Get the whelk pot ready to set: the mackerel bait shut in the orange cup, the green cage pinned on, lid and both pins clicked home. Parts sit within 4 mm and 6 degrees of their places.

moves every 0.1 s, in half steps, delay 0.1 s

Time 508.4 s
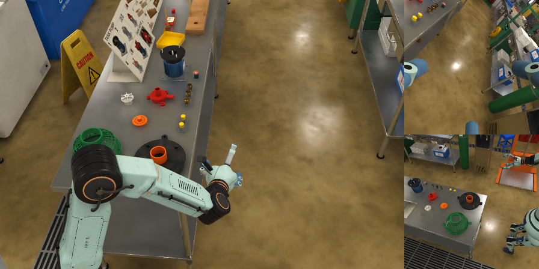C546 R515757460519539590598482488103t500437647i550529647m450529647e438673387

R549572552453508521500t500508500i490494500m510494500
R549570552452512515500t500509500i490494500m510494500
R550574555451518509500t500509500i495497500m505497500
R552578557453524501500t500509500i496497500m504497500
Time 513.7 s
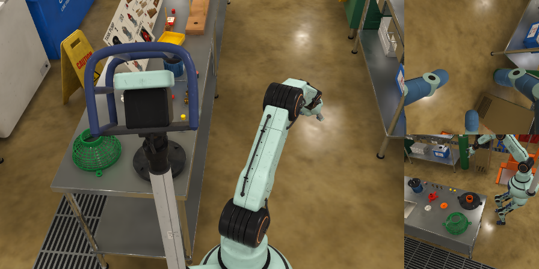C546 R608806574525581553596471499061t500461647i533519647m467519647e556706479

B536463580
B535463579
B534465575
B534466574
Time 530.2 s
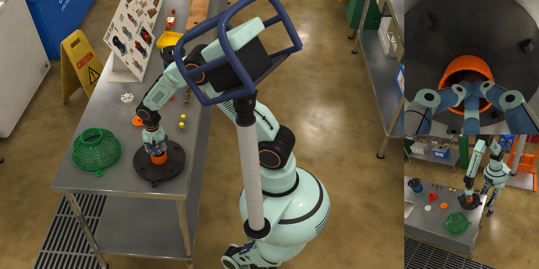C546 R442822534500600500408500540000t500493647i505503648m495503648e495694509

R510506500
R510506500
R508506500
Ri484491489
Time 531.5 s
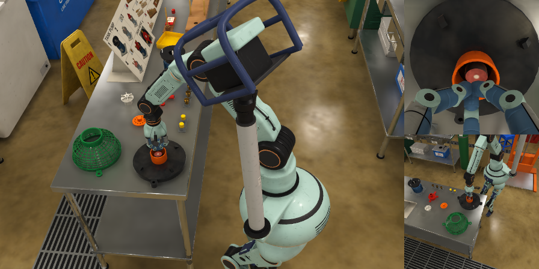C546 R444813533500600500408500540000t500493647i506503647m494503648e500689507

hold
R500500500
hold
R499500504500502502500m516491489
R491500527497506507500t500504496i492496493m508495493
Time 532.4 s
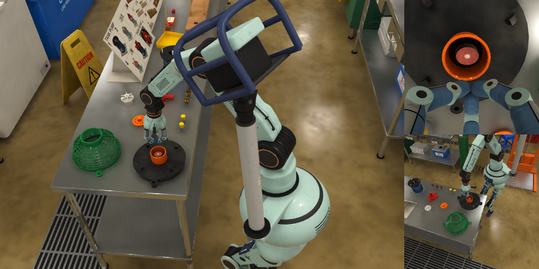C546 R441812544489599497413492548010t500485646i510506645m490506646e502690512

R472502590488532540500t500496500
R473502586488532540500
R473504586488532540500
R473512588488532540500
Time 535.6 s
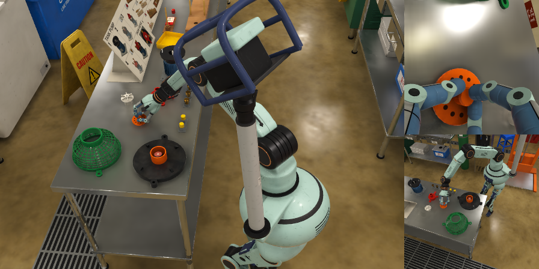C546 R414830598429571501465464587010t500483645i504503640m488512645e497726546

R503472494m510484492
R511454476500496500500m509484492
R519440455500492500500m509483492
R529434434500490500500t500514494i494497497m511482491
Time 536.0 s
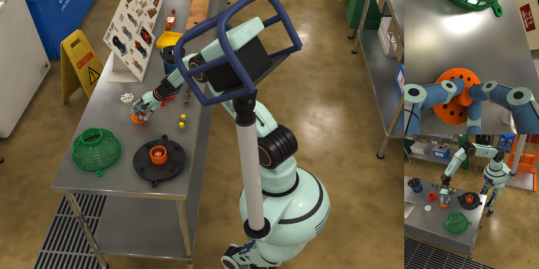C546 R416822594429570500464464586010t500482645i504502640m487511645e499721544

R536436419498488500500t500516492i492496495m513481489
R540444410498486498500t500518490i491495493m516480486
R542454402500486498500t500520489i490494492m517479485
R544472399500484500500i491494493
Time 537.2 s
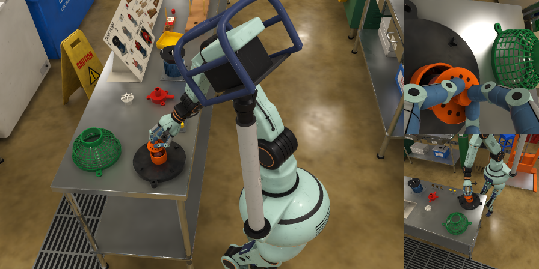C546 R441810536431571484445465576010t500482645i503502640m486510645e511687519

Rt500515493
Rm511482490
R500500500500498500500t500516492i496498498m513483490
hold
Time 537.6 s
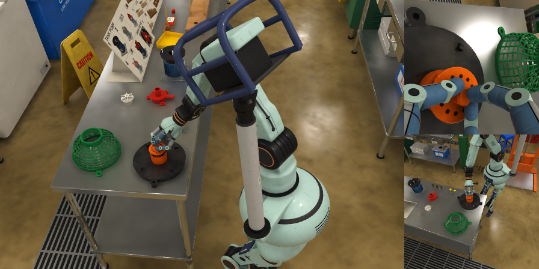C546 R442810534431571483445465576010t500482646i502501639m484509646e511687518

Ri497499498m514482489
R498506502502500500500
R498510502t500517491i497499498m515481488
R498512500502500500500i497498498
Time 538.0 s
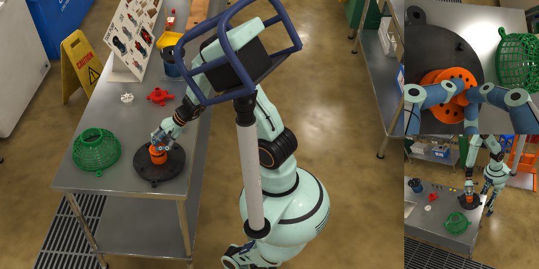C546 R442811534431571483445464575009t500482646i501501638m484509646e510687518

R500512500t500518490m516481487
R500514500i496498497
R500514500m517480486
R500512500t500519490i496497497
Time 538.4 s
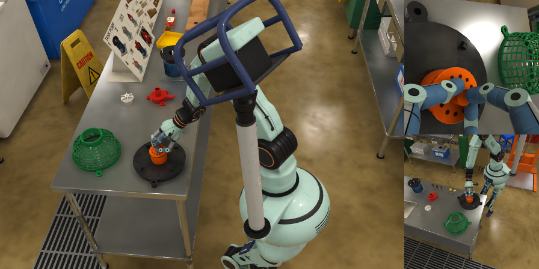C546 R441814534431571484445463575009t500482645i501501638m484509646e509689519

R500512500i495497497m518480486
R500512500i495497496m518480485
R498514502t500520489i494496496m519479484
R498514502
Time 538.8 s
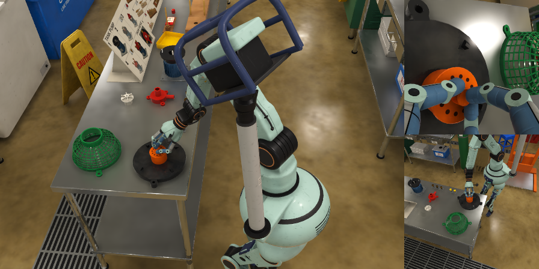C546 R442815534431571484445463575009t500482645i501501638m484509646e508690521

Rt500519490i492495495m524487484
hold
hold
R496512501
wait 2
R496506501
R496500501
R496498501
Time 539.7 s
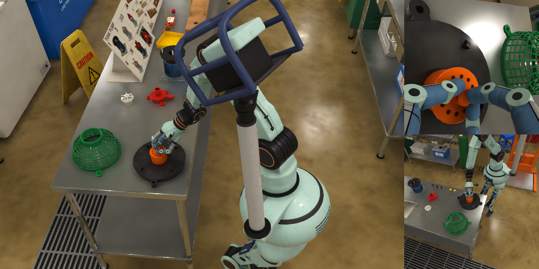C546 R442816533431571484445464575009t500483645i501501637m485510645e508690521

R498496502
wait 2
R498498502t500510495i496498497m513493493
R498500502t500501500i500501500m501500500
Rt500498500i502501500m498501500
Rt500496500i504502501m497502500
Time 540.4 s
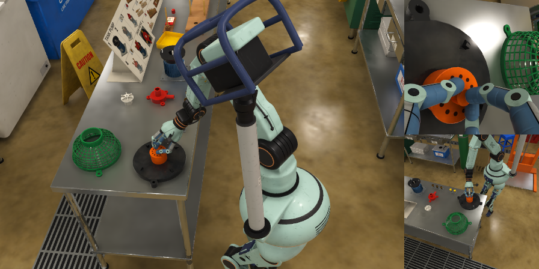C546 R442815534431571484445464575010t500481646i500501638m483510646e508690520

Rt500490500i515508505m491505500
R498498500t500475500i529516508m480511501
R500484500t500468501i534519508m472516501
R498468500t500464500i541524504m468518500
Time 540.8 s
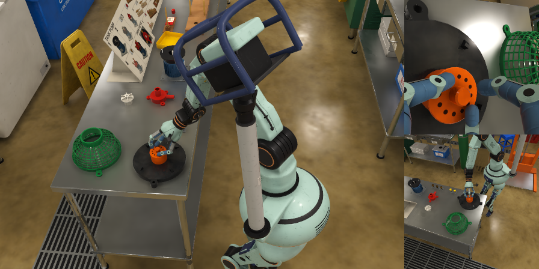C546 R441815534431571484445464575046t500464646i520511644m470517647e508690520

R483462505500500502500t500470499i533519501m475514499
R461462511t500484499i522513499
R431466519499498504500t500495500
R410470523499496504500
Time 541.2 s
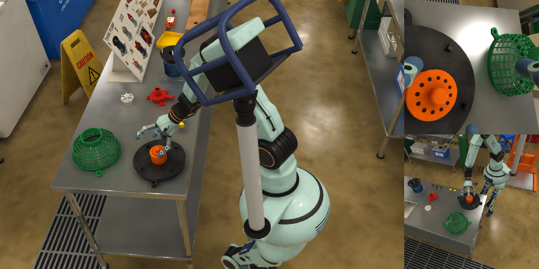C546 R435807535431570484445463575119t500430646i557533647m442533646e510686517

R399476525497496504500i502501500m499501500
R397478527497496506500
R397480527497494507500
R395480528498494508500
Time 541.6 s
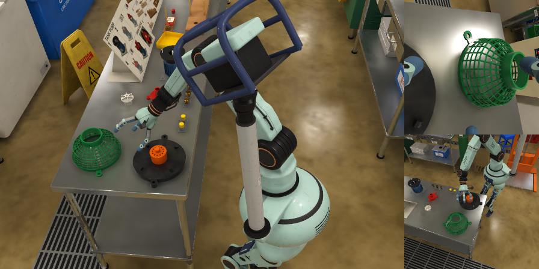C546 R414801541429568480443463574122t500431647i560535647m441535646e504691518

R397482529499496506500
R397482527497498506500
R397484525497498506500
R408486525499498504500
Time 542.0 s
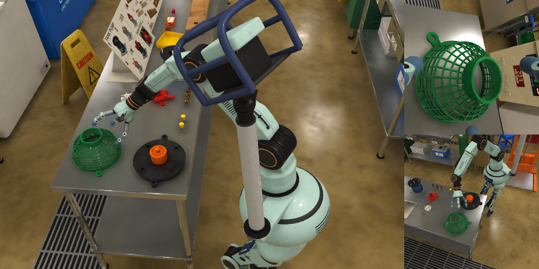C546 R391797547428565476442462572122t500431647i560535647m441535646e494702522

R429488519
R451490513
R476494506
R491498502
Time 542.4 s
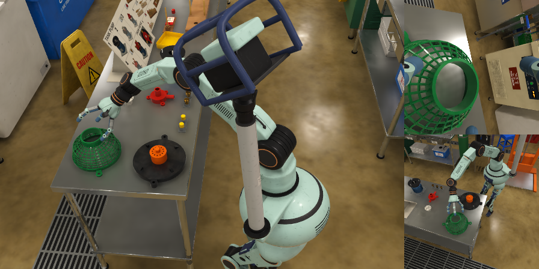C546 R377795550427564475442462572122t500431647i560535647m441535646e487712524

hold
hold
R486514497
R472528497
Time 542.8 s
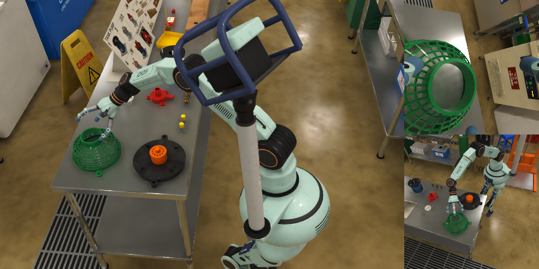C546 R377795550427564475442462572122t500431647i560535647m441535646e486713524

R464538495
R465540493
R474536495
R486528497
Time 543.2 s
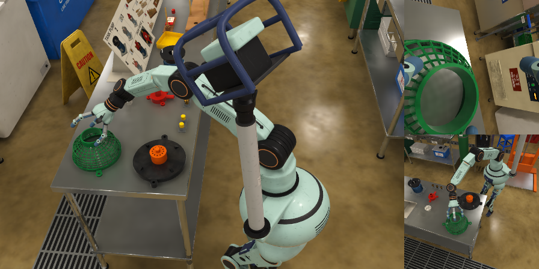C546 R369803549427564475442462572122t500431647i560535647m441535646e481721524

R494512499
R498504500
hold
hold
Rt500507500i495497500m506496500
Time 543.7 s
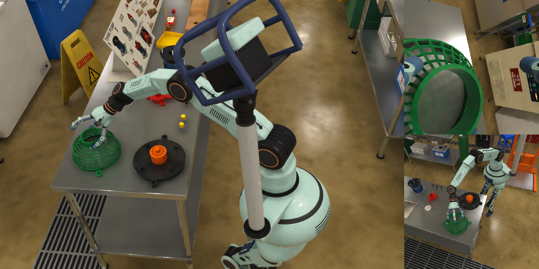C546 R368806549427564475442462572122t500431647i560535647m441535646e480725524

Rt500513500i490494500m511493500
Ri490494500m511493500
Rt500507500i490494500m511494500
Rt500493500i490494500m500500501
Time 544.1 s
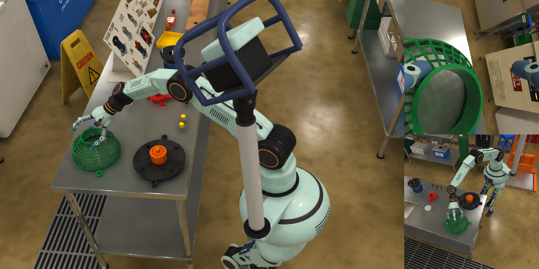C546 R368806549427564475442462572103t500440647i550529647m448531646e480725524

Ri490494500
R500496500t500501500i498499500m504497500
R502486498t500512500i492495499m515491499
R507470497500502500500t500520500i484491497m523486498
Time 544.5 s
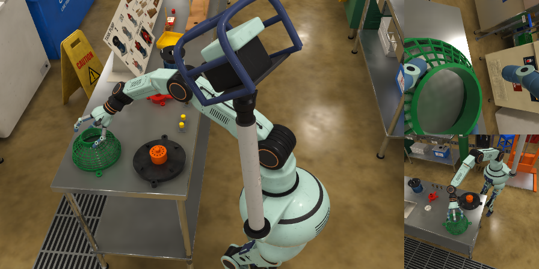C546 R368805549427564475442462572097t500437647i542524647m449530647e480724524

R526448493500506502500t500520499i482490496m523486497
R551430490500508500500t500523498i484491496m523482496
R574418486500512500500t500523498m520478496
R585422480500516500500i496497499m517475496
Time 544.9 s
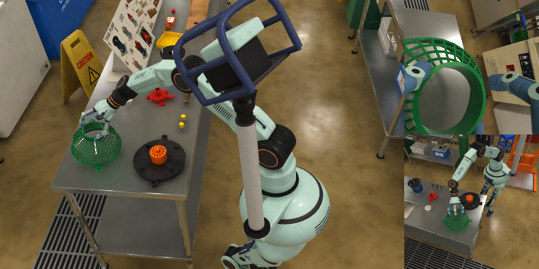C546 R376793547425563479446461575077t500441646i523513643m458534646e485712522

R596430478500518498500t500520499i499499500m517473496
R604440478500518498500
R611460477500518498500
R615482474498518498500m516473496
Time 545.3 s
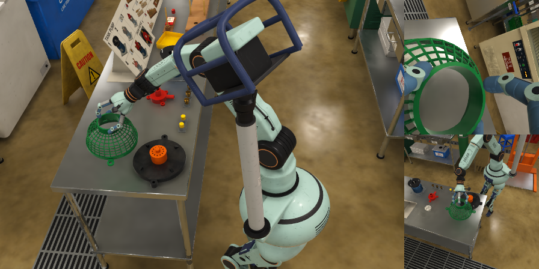C546 R397779543423563490457461581075t500441646i521512642m457533646e502690513

R620498472498518498500
R620508472500516498500
R615514476500512498500
R609516476498508498500m517473495
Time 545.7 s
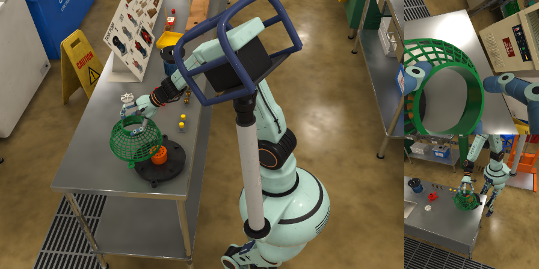C546 R422778537422563500468461586075t500441646i521512642m456532646e519677504

R585514482
R560510485500502500500m516472495
R530506494
R509502498
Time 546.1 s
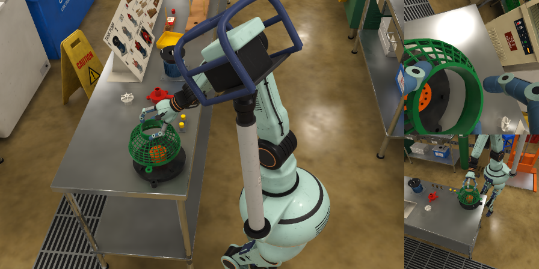C546 R439781534422563502471461587076t500441646i521512642m454531646e529672499

hold
hold
R502524502498500498500
R503548505497500495500
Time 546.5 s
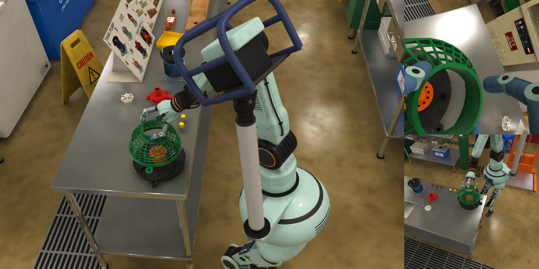C546 R439781534422563502471461587076t500441646i521512642m453531646e529672499

R501562504497500495500
R499564504496500497500
R502552502
R502534500
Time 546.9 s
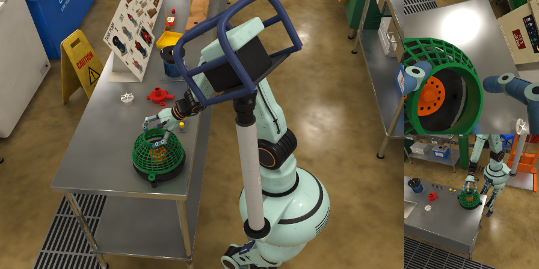C546 R439795535424565500470464588076t500441646i521512642m453531646e520677506

R502524498
R500520498
R500514500
hold
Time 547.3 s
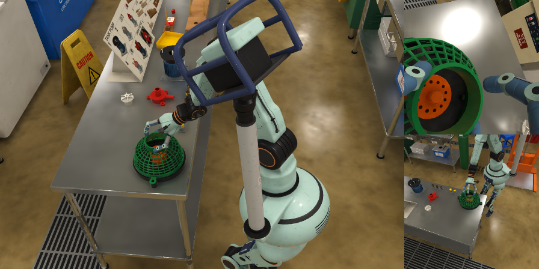C546 R439800535424565500470464588076t500441646i521512642m454531646e516680510

R500502500500500498500
Rt501521499m517473496
hold
Rt501516499m516482498
Rt500505500m505493500
R500500500t500499500i501501500m499500500
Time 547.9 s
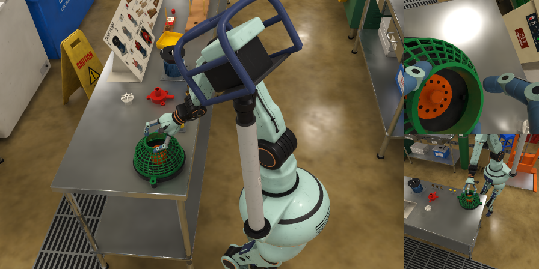C546 R439800535425566501470464588077t500440646i521512642m454532646e516680510

Rt500497500i503502500m497501500
Rt500495500i505503500m495501500
Rt500485500i526515504m485505500
R500496500t500488500i532518504m485504500
R500486500t500497500i527516503m493501500
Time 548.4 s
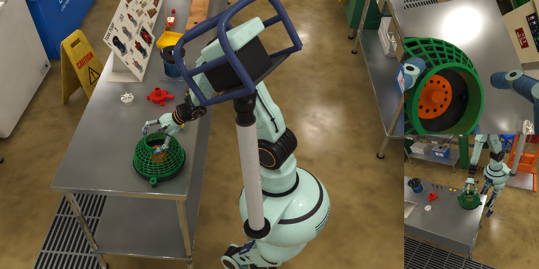C546 R439800535425566500469464588103t500429647i535520646m443535646e516680510

R500472500t500507500i515509500m502497500
R502462500
R502456500
R500472500
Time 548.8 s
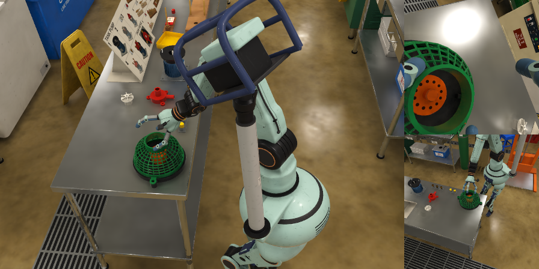C546 R439794535425566501469464588116t500433647i556532647m442534646e520677506

hold
hold
hold
R500498500
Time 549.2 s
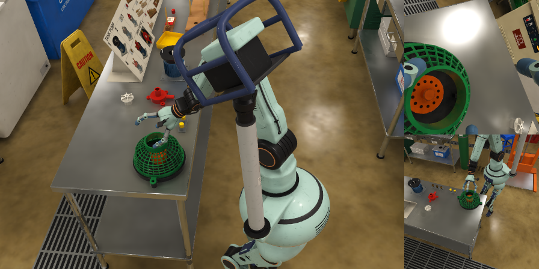C546 R439791535425566500469464588116t500434647i556533647m442534646e522676504

R503492507504494501500t500514500i490494500m511493500
R508484520508484500500
R517482538517472497500i490494500m511494500
R525486552524462494500i490494500m511494500
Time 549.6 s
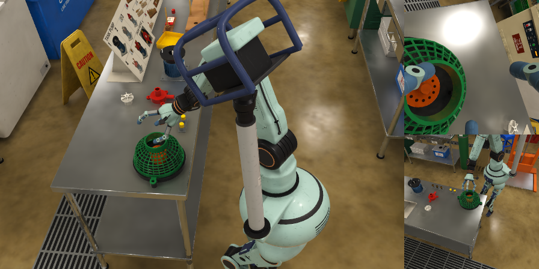C546 R441789537425566497462460584094t500446647i548528647m451528646e523676505

R525492558525456495500t500502500i490494500m511494500
R526496556526452493500t500503500i490494500m510494500
R526498554528452493500t500507500i489494500m510494500
R523500551528454493500t500511500i489494500m510494500
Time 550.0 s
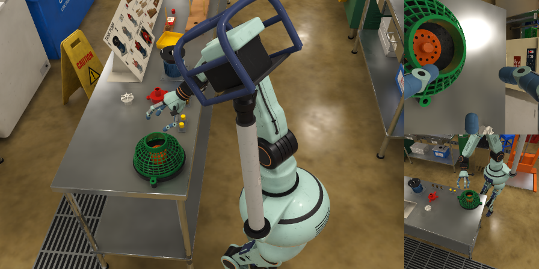C546 R447787549431571486436449557074t500450647i537521647m463521646e525677510

R523500549528452491500t500512500i489494500m510494500
R521502547526452491500t500512500i495497500m509495500
R519504547526454491500t500512500i495497500m504498500
R520508545526454491500t500503500i498499500
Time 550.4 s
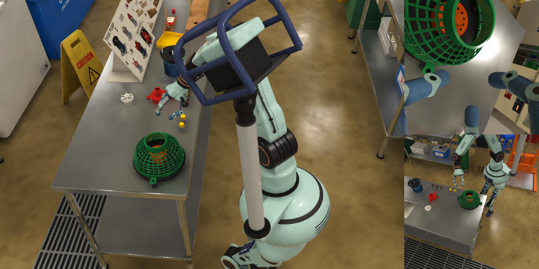C546 R452788560442578478419445519048t500464647i527515647m474515647e524680517

R520510543527454489500t500504499i491495498m507496498
R518512542527454489500t500505500i498499500m502499500
R517518540527452489500t500506499i494497498m505497498
R517520540525454487500t500503501i502501501m498501501
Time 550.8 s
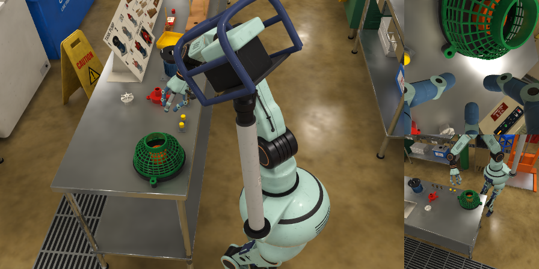C546 R457790569456587476415451479036t500471646i521512646m478513646e521684522

R517524540525454485500
R517528538525452485500
R515530536525454485500
R515534538526454483500
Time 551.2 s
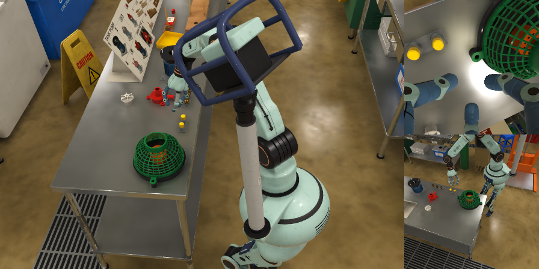C546 R461796577474595481425468442037t500473647i523513647m477513647e517688527

R515538538526454483500
R517544538524454482500
R519552538522458482500
R519560540520464481500
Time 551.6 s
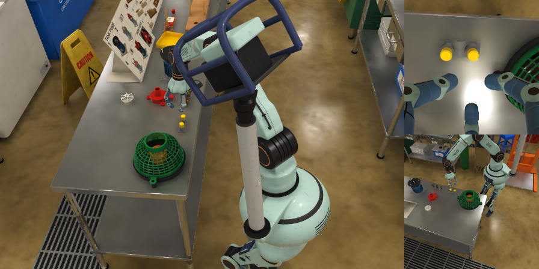C546 R465805586492599492448489416037t500473647i523513647m477514647e513694531

R517560538515474487500
R516552532
R512534521
hold
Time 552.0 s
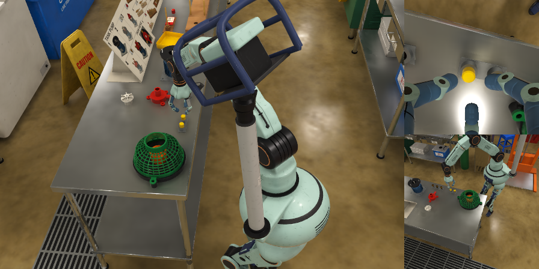C546 R469817594500600499461499408037t500473647i523513647m477514647e509701536

R500504500502500500500
hold
R500500500
R498512500
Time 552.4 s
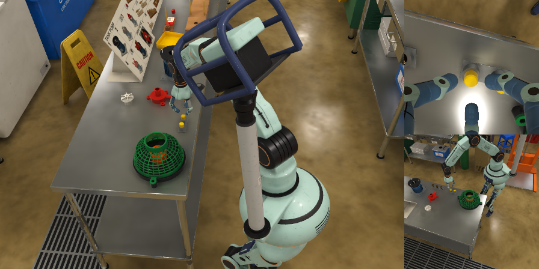C546 R470818594500600500461500408037t500473647i523513647m477514647e509702537

R492538498
R490550498
R492546500
R496530501
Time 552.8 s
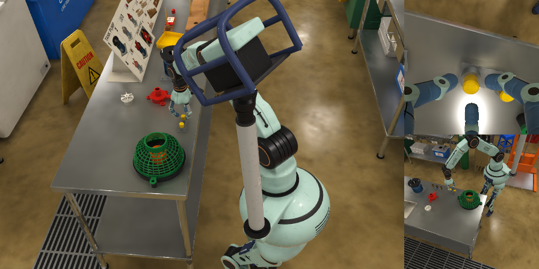C546 R468826594500600500461500408037t500473647i523513647m477514647e506706539

R500514500
hold
hold
hold
Rt500513500i489494500m510494500
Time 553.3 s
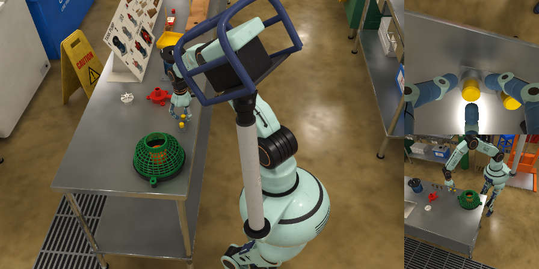C546 R468829594500600500461500408037t500473647i523513647m477514647e505708540

hold
Rt500509499i493496499m510494499
Rt500507497i491495496m508495496
Rt500512494i485491491m514492492
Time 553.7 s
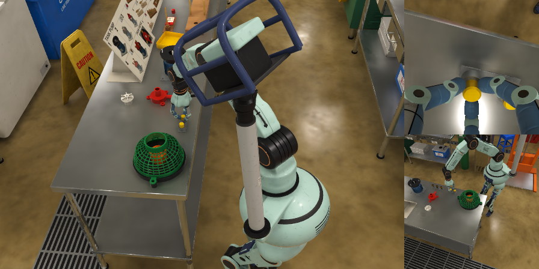C546 R468829594500600500461500408018t500484647i515509647m485509647e505708540

Rt500516492i480489488m519489488
Rt500516491i480488487m520489488
Rt500517491i479488487m520488487
R500490500t500516491
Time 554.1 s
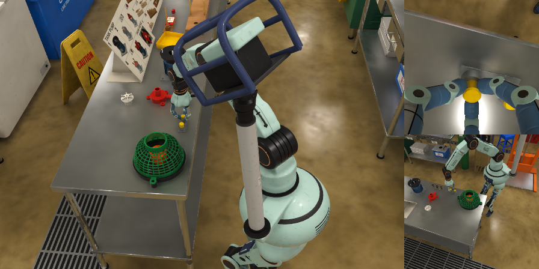C546 R468829594500600500461500408015t500485646i514508646m486509646e505708540

R500472500t500517491i478487486m521487486
R494454491500496500500
R483446474500490500500
R465452450500482500500
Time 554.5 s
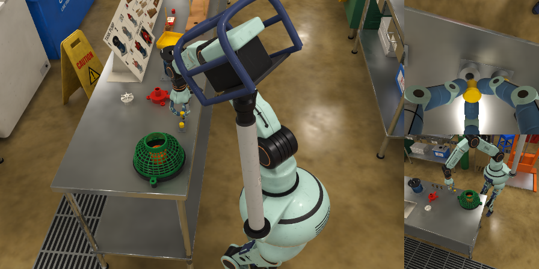C546 R467821593500600500463500407015t500485646i513508646m486508646e506705538

R443464426500474500500
R434484412500472500500
R433504407498474500500
R442516421498480500500
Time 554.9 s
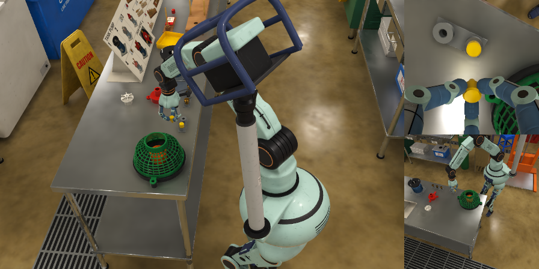C546 R455815576500600501480501402015t500485646i513508646m486508646e504698528

R456518443
R474512466500496500500
R489504486
hold
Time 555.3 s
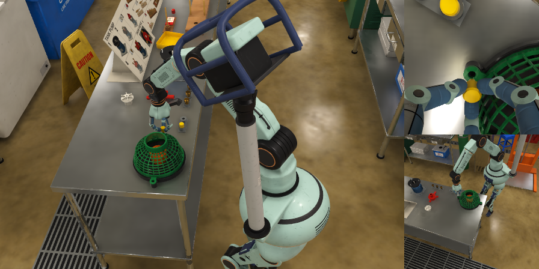C546 R447819566500600501488501401015t500485646i513508646m486508646e498699523

hold
hold
R502506500
R502512500
R502514500
